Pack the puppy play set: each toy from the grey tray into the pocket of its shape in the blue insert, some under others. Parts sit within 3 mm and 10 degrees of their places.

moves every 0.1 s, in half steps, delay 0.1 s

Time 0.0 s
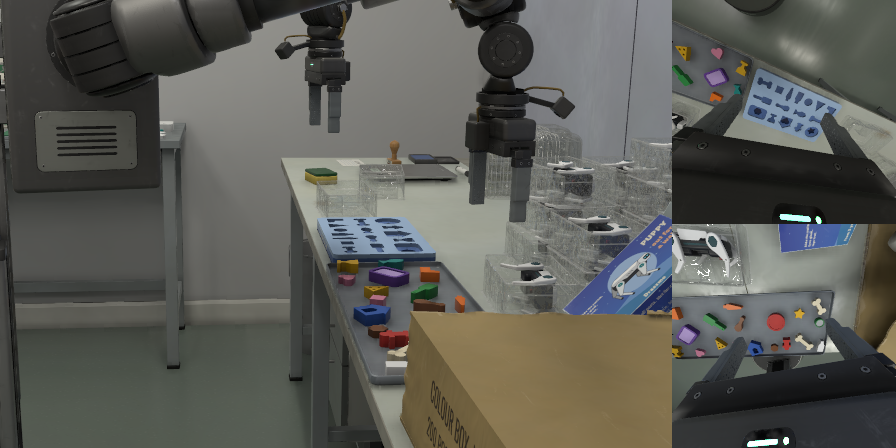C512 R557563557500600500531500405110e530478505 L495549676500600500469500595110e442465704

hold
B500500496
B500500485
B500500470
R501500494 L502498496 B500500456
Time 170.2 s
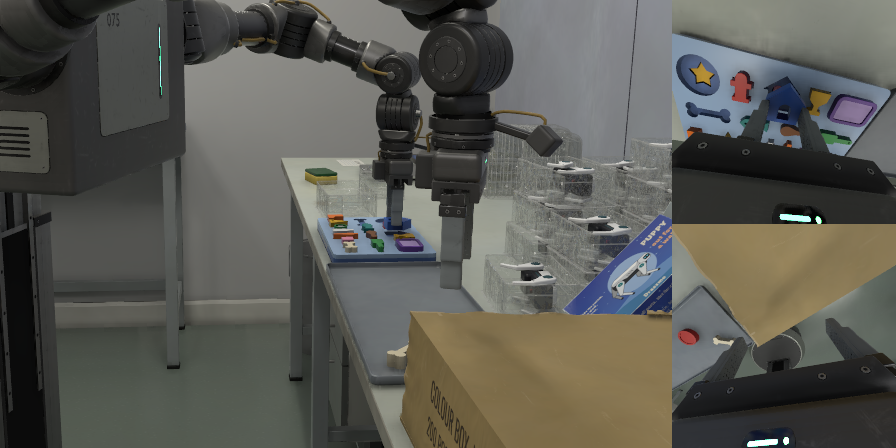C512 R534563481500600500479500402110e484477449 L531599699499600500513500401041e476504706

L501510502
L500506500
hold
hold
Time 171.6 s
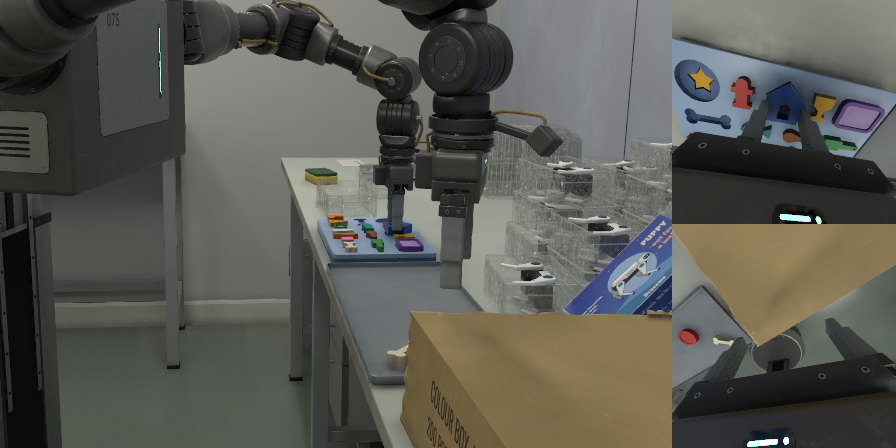C512 R534563481500600500479500402110e484477449 L531601700500600500511500401041e477505706

L500508500
L500508500
L500506500
L500506500500500500510
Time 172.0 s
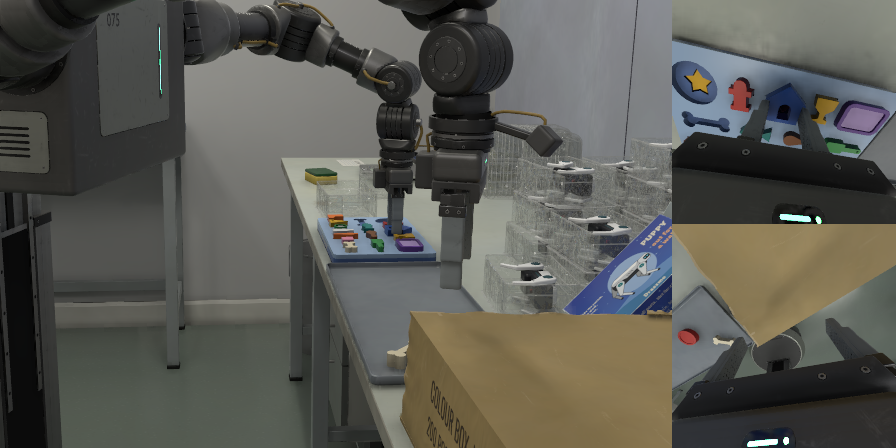C512 R534563481500600500479500402110e484477449 L531603700500600500511500401041e478505706

L498502501500500500506
hold
hold
hold
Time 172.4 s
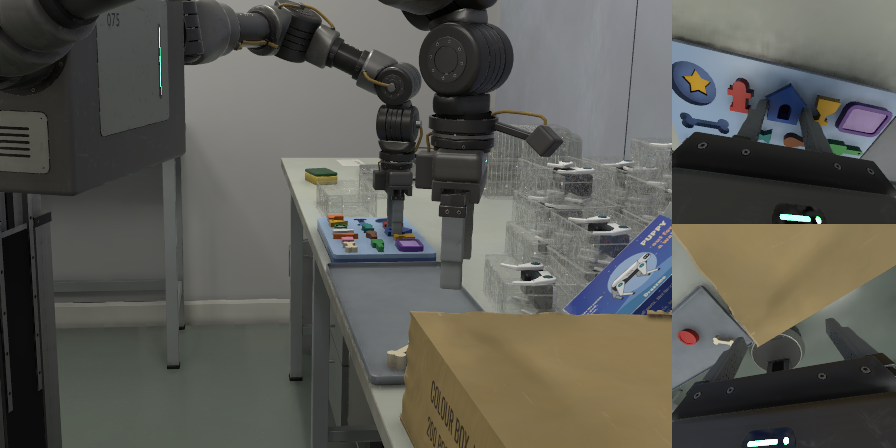C512 R534563481500600500479500402110e484477449 L531604700500600500511500401047e478505706

hold
L499490498
L501480497
L500472493
L501470483500500500516
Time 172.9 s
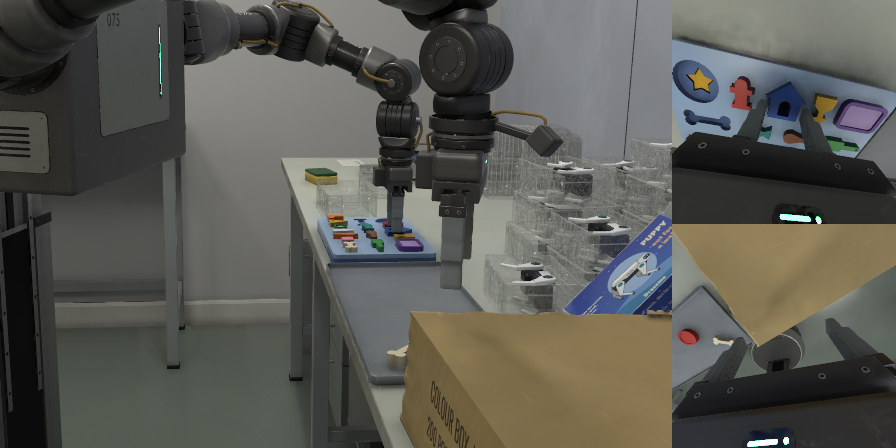C512 R534563481500600500479500402110e484477449 L531600699500600500511500401047e477504706

L504478455500498500500
L507490422
L510498389500498500500
L511500368500496500500
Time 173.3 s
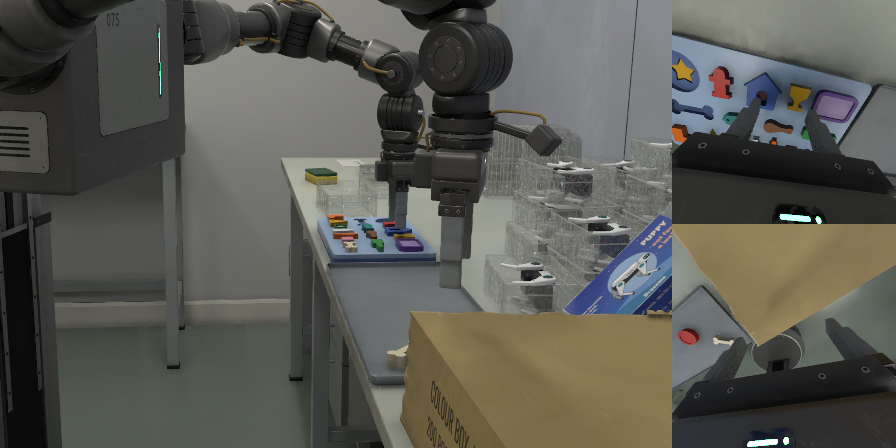C512 R534563481500600500479500402110e484477449 L532598685500600500513500401063e481503704

L510500359498496501500
Re500500500 L510500352498496501500e576490445
L511500353498496501500e583488433
L512498355500496500500
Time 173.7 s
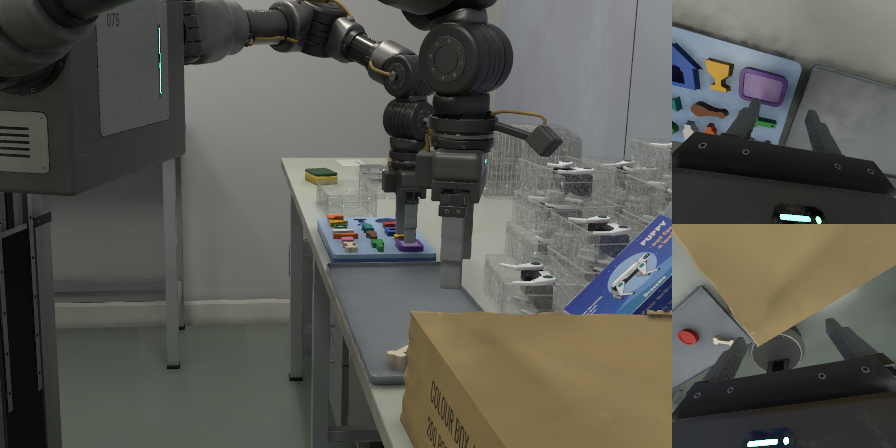C512 R534563481500600500479500402110e484477449 L535598656500600500516500401063e496502693

L510500354500496500500
L511500353498496501500
L512500355498496501500
L511498353e572502386
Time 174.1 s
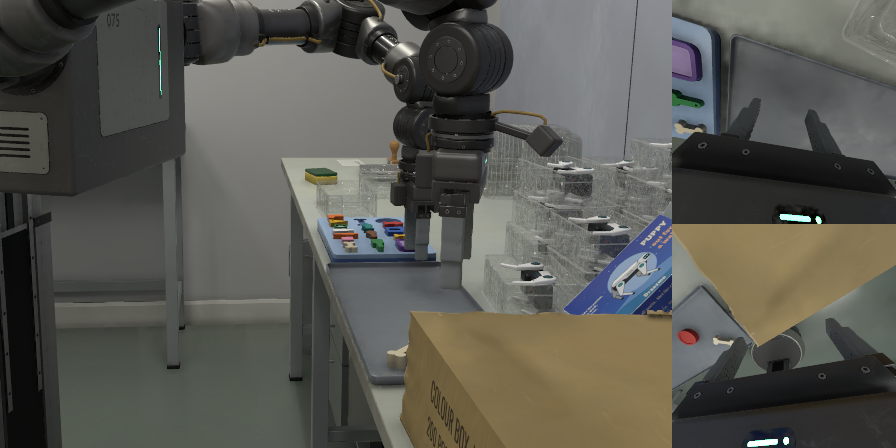C512 R534563481500600500479500402110e484477449 L537598626500600500519500402063e512502674

L510500354500496500500e566496380
L511498353499496498500
L511500353499496498500
L511500353500496500500
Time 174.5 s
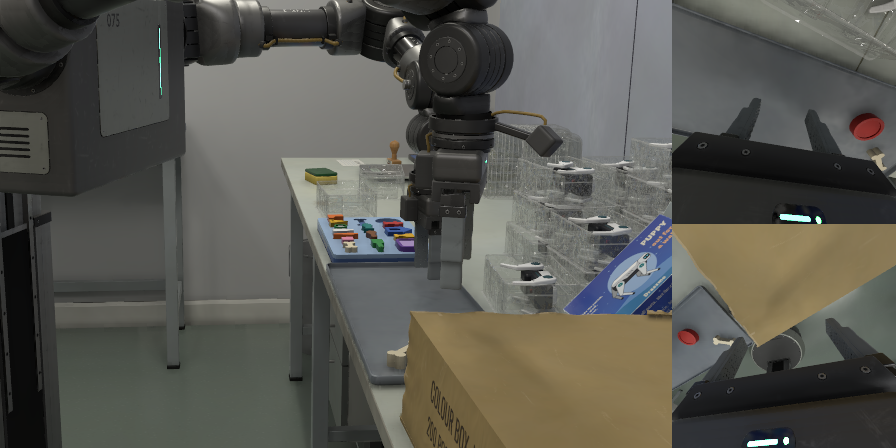C512 R534563481500600500479500402110e484477449 L539598596500600500521500402063e524503649

L512500358500496500500
L510498363
L507500384499498498500
L507504413499498498500
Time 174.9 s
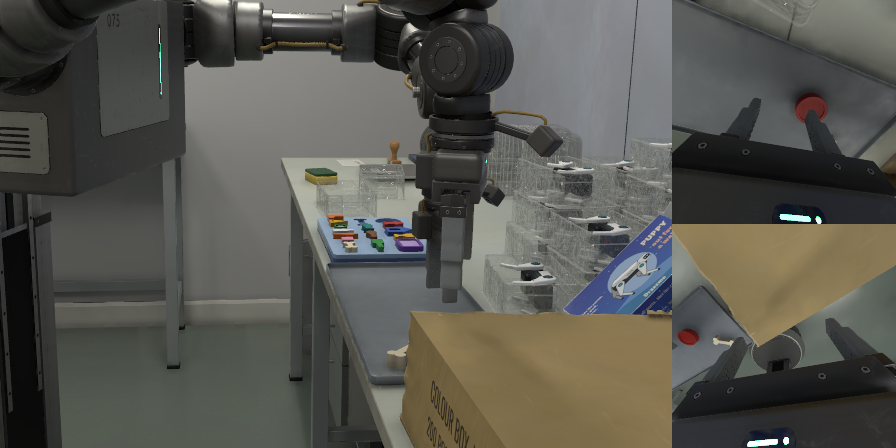C512 R534563481500600500479500402110e484477449 L541598569500600501523501403063e528505623

L505506447
L502508477498498501500
L501506494
L502506499
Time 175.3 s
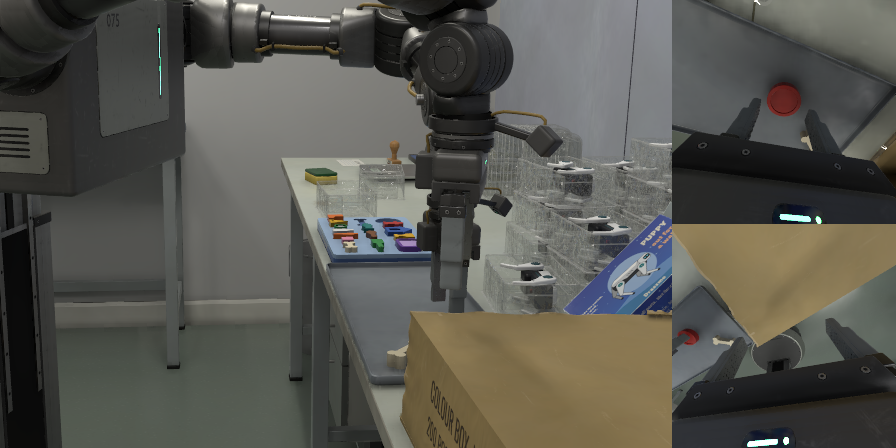C512 R534563481500600500479500402110e484477449 L542599562499600500525500403063e528507616

hold
hold
hold
hold
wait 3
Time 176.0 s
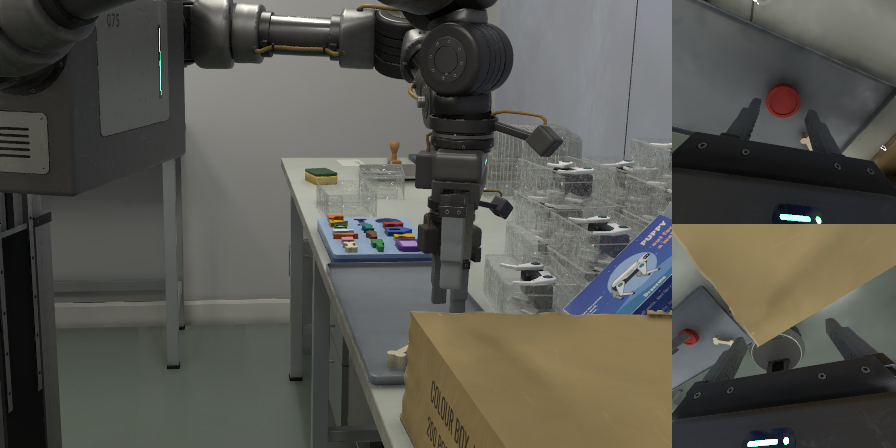C512 R534563481500600500479500402110e484477449 L542600562499600500525500403063e528507616

L498508501
L498518501e501506494
L499526503
L500526500
L498524501
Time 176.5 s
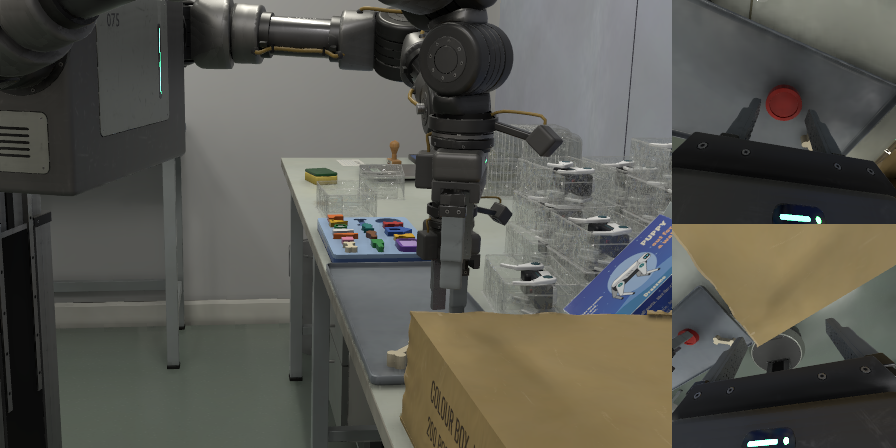C512 R534563481500600500479500402110e484477449 L542603562499600500525500403063e528509615

L500516500
L500510500
L500506500500500500460
L500502500500500500460
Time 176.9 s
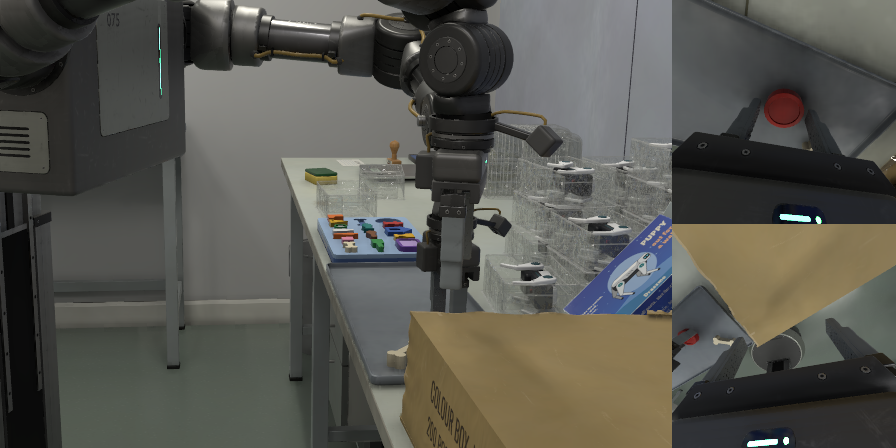C512 R534563481500600500479500402110e484477449 L542607562499600500525500403063e528511615

L500500500500500500460
hold
L500498500499500498490
L500498500499500498490
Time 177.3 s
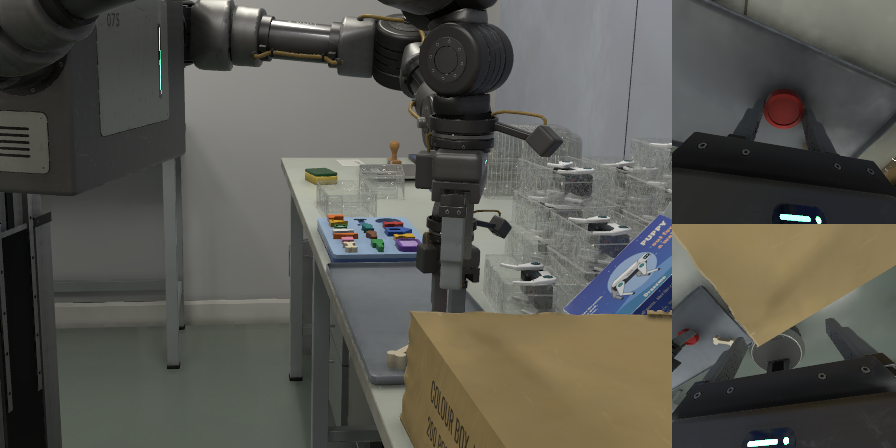C512 R534563481500600500479500402110e484477449 L542607562499600500525500403053e528511615

L500498500500500500490
L500494500
L500484500
L499472503
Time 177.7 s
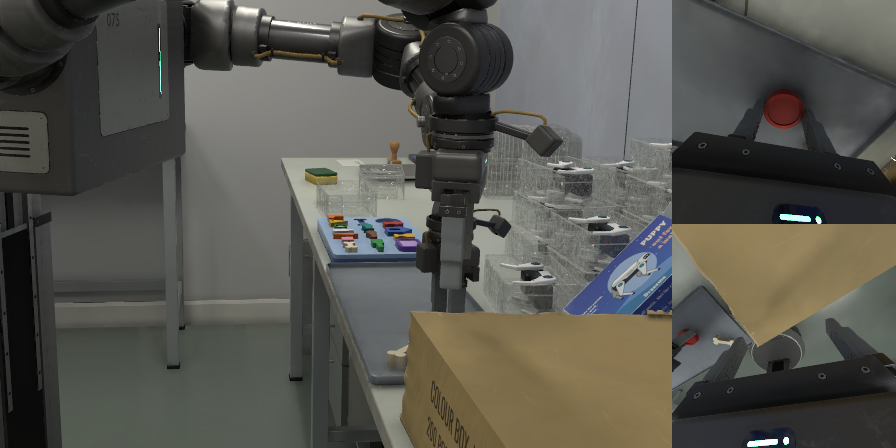C512 R534563481500600500479500402110e484477449 L542606562500600500525500403053e528510615

L498462508
L496460524
L496464543500498500500
L493478575500494500500e499458569
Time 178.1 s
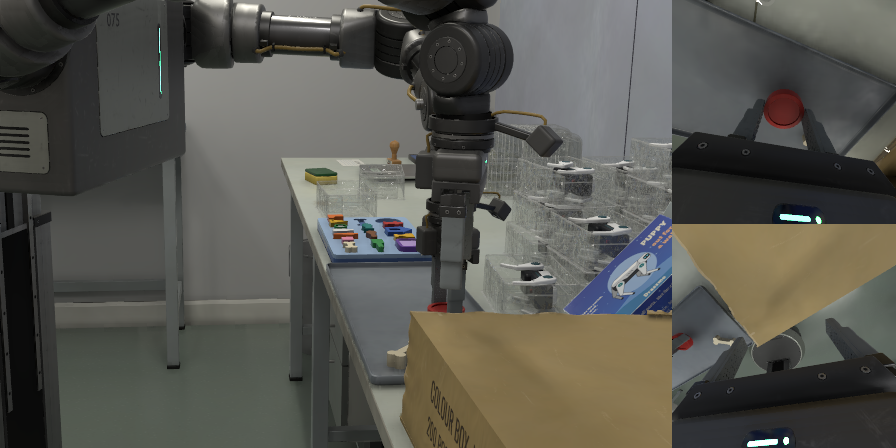C512 R534563481500600500479500402110e484477449 L542599565500600500525500403053e528505621

L493488604500492500500e494460591
L491494629501490502500
L490496641501490502500
L489500647501490502500
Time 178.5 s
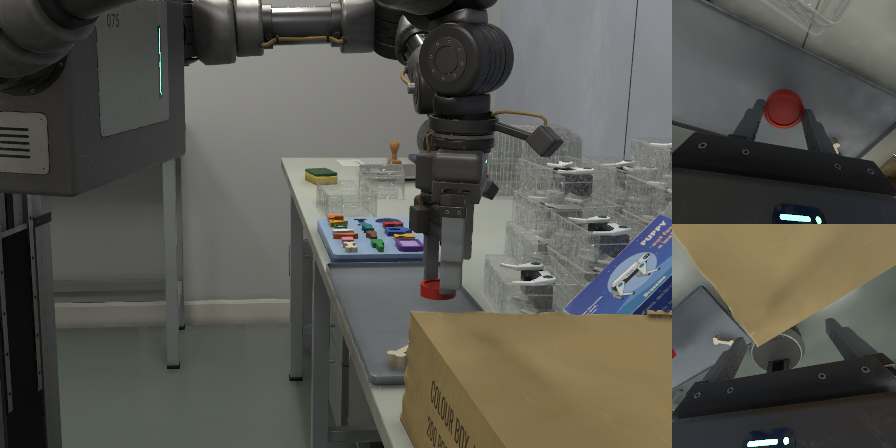C512 R534563481500600500479500402110e484477449 L540596587500600500530500405053e526500643

L487500648500490500500
L488500645500490500500
L488500645500490500500
L489500647500490500500
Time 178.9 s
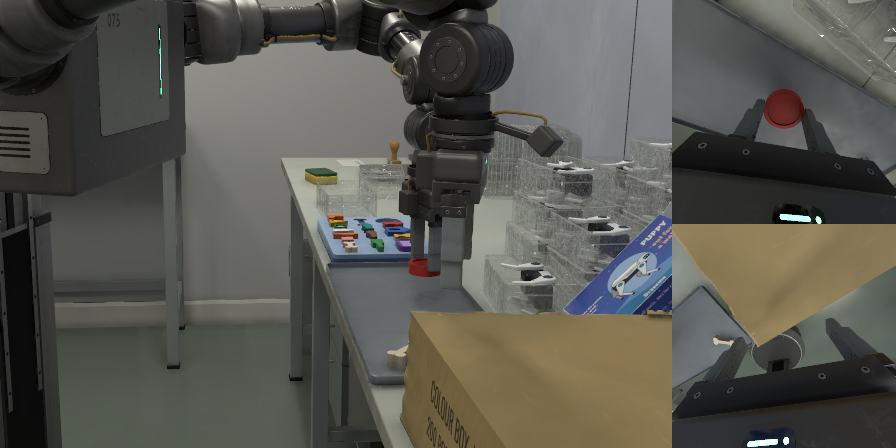C512 R534563481500600500479500402110e484477449 L538596617500600500537500407053e515500670

L490500648500490500500
L489500647501490502500
L487500648503490501500
L487500648502490499500
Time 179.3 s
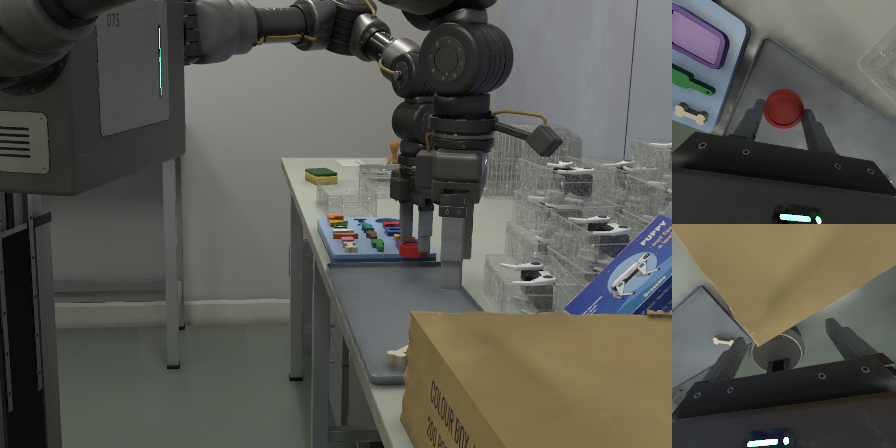C512 R534563481500600500479500402110e484477449 L536596647499600499543500410053e498501691

L489500644502490499500e422500564
L490500646500490500500
L490498648500488500500
L487500648502488499500
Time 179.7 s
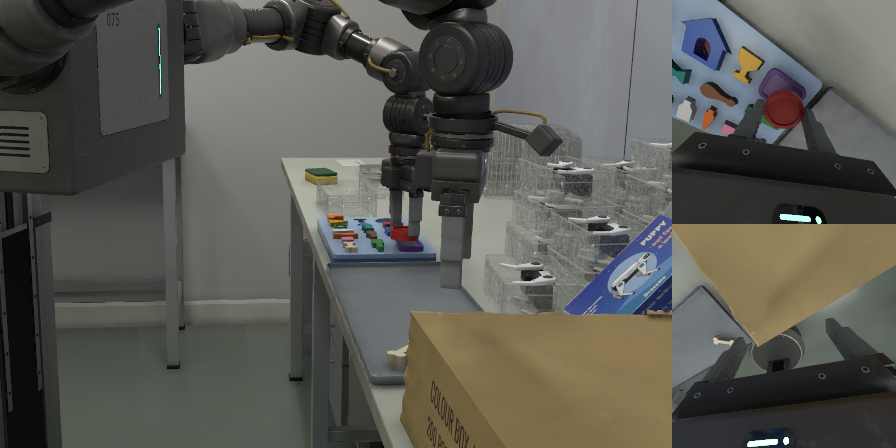C512 R534563481500600500479500402110e484477449 L533596677500600499550499413053e483502703

L489500647502490499500
L490500646503490501500
L490500641503490501500
L492502626502492499500
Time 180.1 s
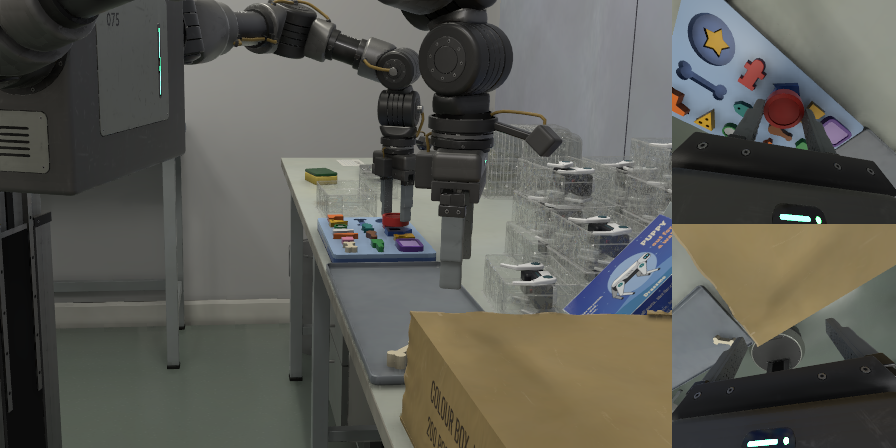C512 R534563481500600500479500402110e484477449 L531596707500600499556500417053e475504707

L492504611502492499500
L495508581
L497512552503496501500
L502514525
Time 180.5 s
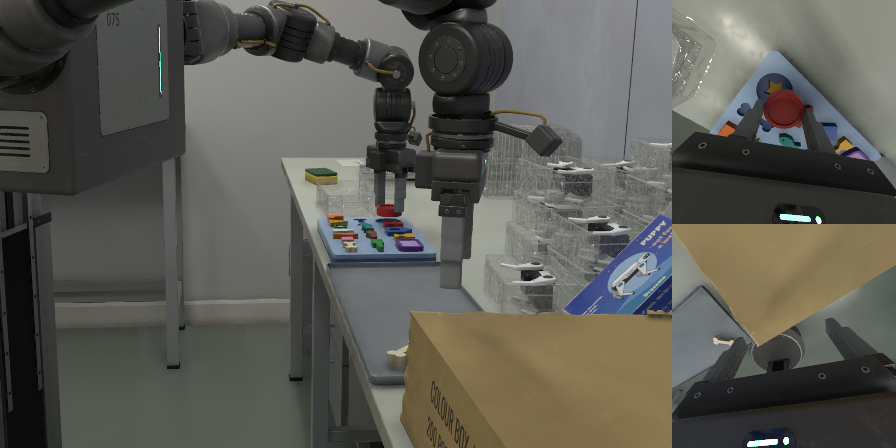C512 R534563481500600500479500402110e484477449 L529598727500600499560499420053e477506706

L502512511
L501508502
L500506500
hold
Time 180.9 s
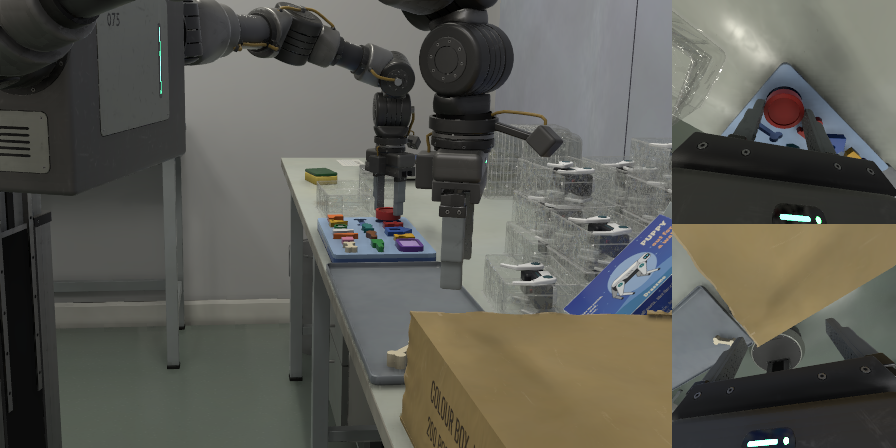C512 R534563481500600500479500402110e484477449 L529600729500600500560500420053e478507706

hold
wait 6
L500502500
L500504500
L500508500
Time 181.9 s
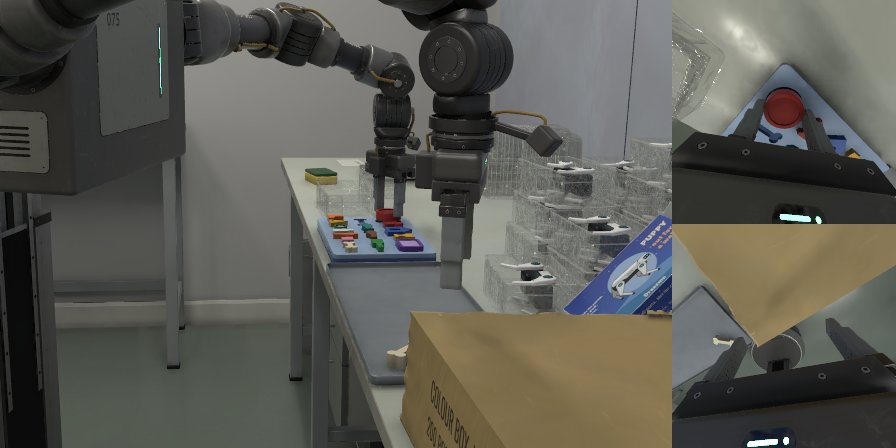C512 R534563481500600500479500402110e484477449 L529601729500600500560500420053e478507705

L500508500
L499508498
L499506498
L500508500
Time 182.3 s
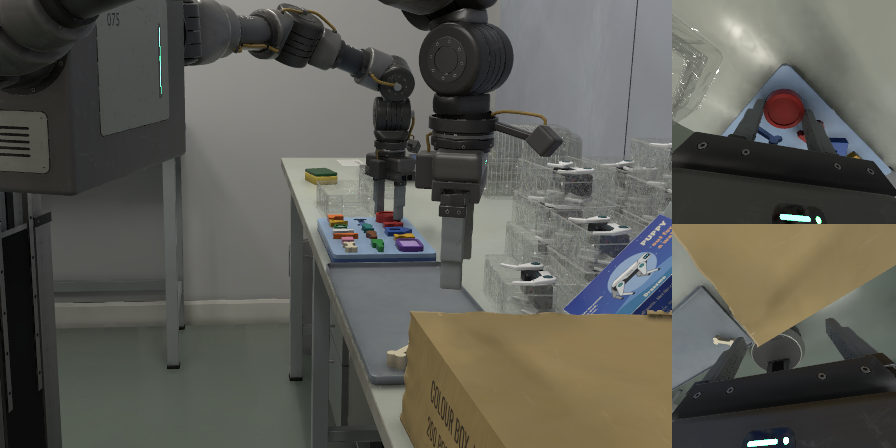C512 R534563481500600500479500402110e484477449 L529603729500600500560500420053e479508705

L500506500500500500510
L500502500500500500506
hold
hold
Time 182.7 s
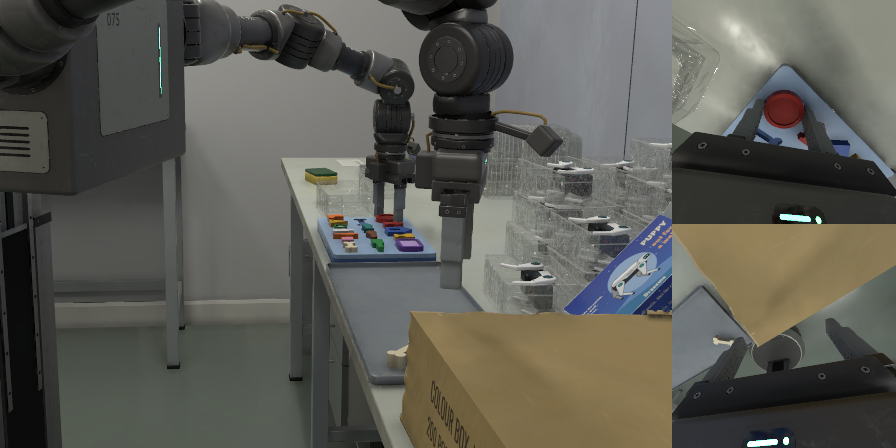C512 R534563481500600500479500402110e484477449 L529603729500600500560500420063e479508705

hold
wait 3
L500490500
L499480498
L500472493
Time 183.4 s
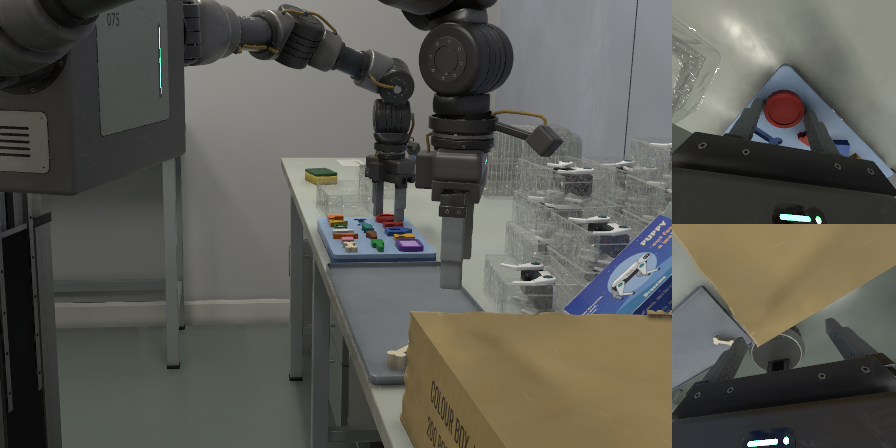C512 R534563481500600500479500402110e484477449 L529602729500600500560500420059e478507705

L499470484500500500461
L499480458500498500500
L498492430500496500500
L499498397500496500500
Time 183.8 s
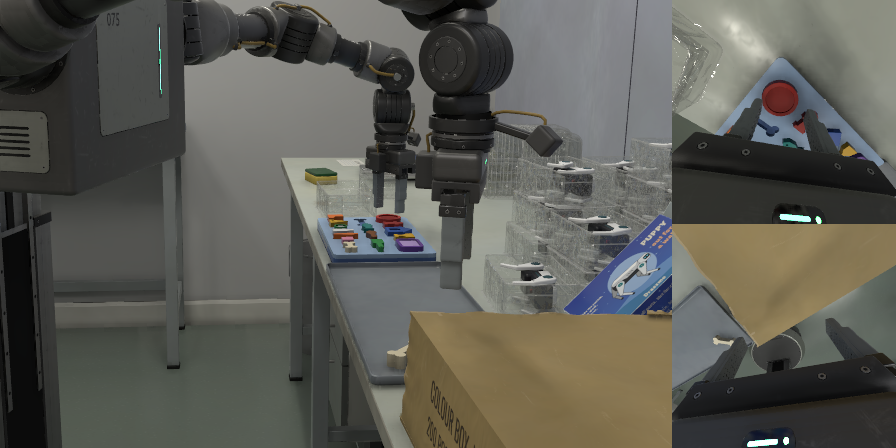C512 R534563481500600500479500402110e484477449 L529598723500600500561500421051e475506707

L496498375498494501500
L497498360498494501500
L497500357498494501500
L496500356498494501500
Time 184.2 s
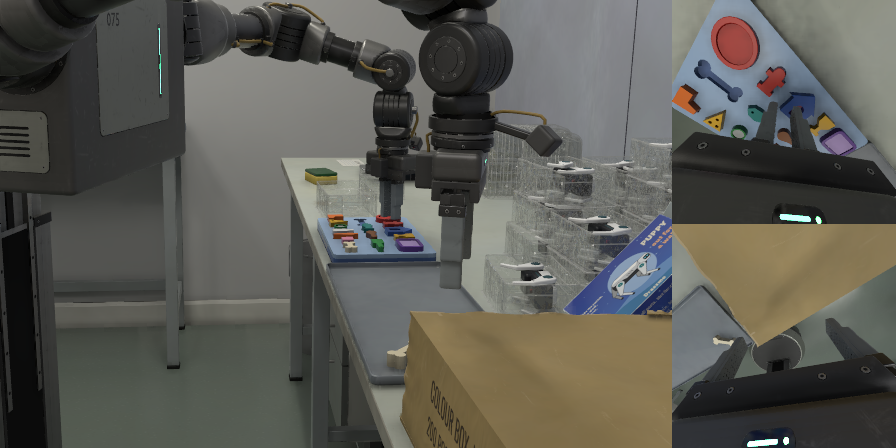C512 R534563481500600500479500402110e484477449 L529597698500600501564501423020e475506707

L496500356498494501500
L497500357498494501500e560492467
L498502355498494501500e572490457
L499500356500494500500e580494447
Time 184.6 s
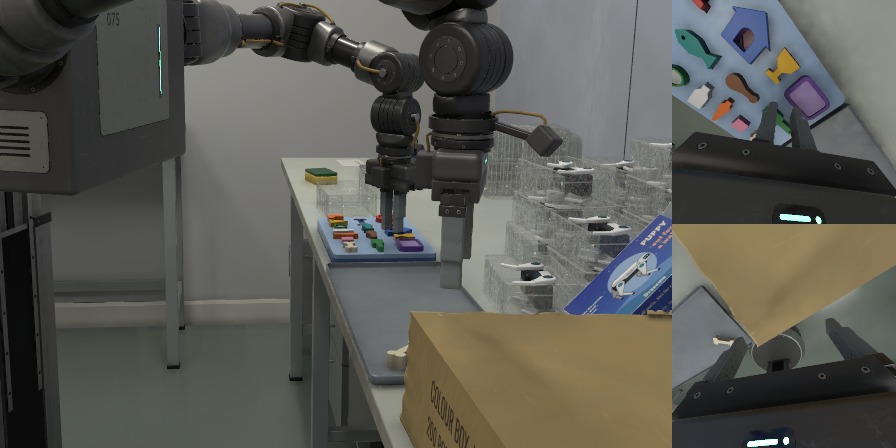C512 R534562481500600500479500402110e484477449 L529597669500600500567500426020e486505701

L497500353500494500500e586498434
L497498357498494501500e585500425
L496500356498494501500e589500416
L497500357498492501500e587502405
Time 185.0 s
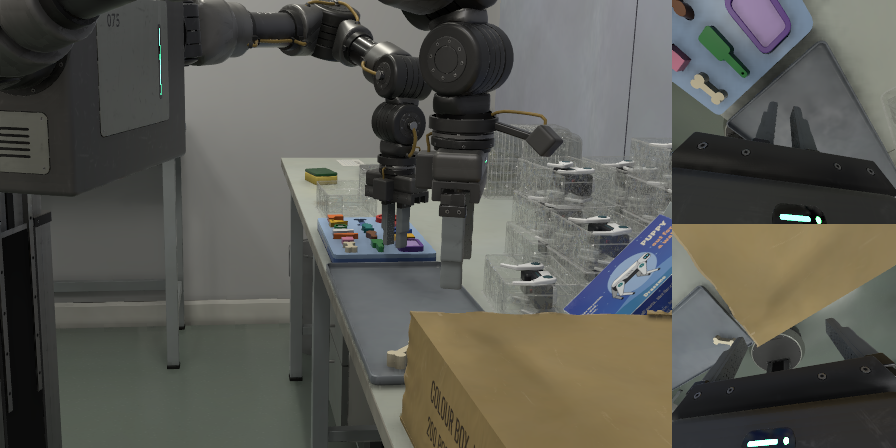C512 R534563481500600500479500402110e484477449 L528597640500600501570500429020e504504686

L496500356e584500393
L497500357498494501500e577484378
L497500357500494500500e571482370
L498498359500492500500
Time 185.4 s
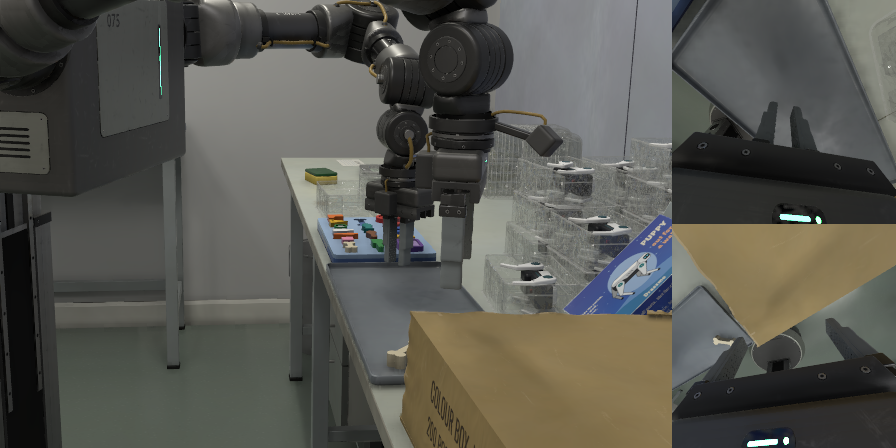C512 R534563481500600500479500402110e484477449 L528598611500600500574500432020e520502661

L496500358500494500500
L497500360500494500500
L497500357499494498500
L497500357497494499500e514502366
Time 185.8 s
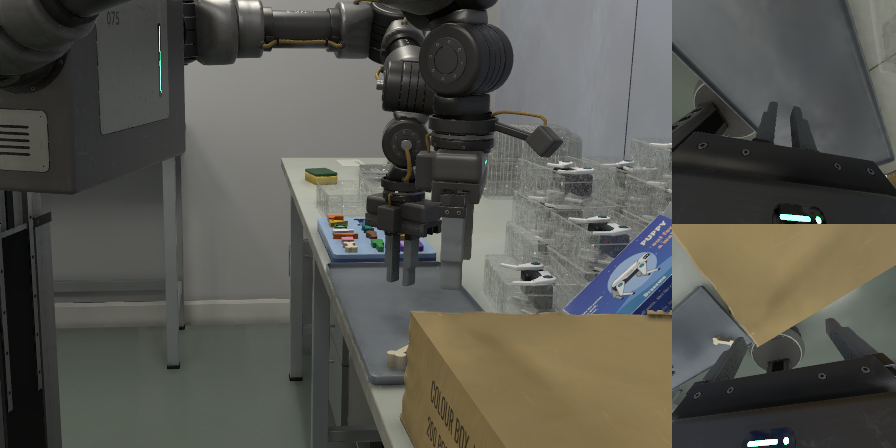C512 R534563481500600500479500402110e484477449 L527598582500600501577501436020e528504633

Re499506498 L496498358498494501500e504488360
L498498362500494500500e495482361
L498500369499494498500e484492370
L499500390499496498500
